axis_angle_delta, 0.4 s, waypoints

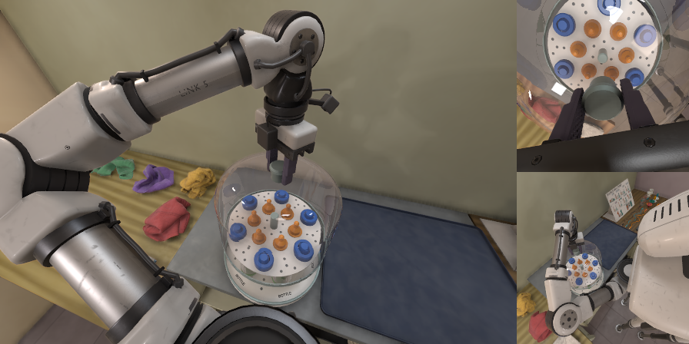R 550 -54 365, 0 0 -100, -85 -52 0, 40. Base. Camera 254 -2 627, 75 -2 -66, -3 -100 0

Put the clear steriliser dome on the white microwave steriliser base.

position: 0.0 0.0 -7.8; rotation: -0.06 0.97 -0.25 0.2; gripper: 3.0
base: 0.0 0.0 0.0
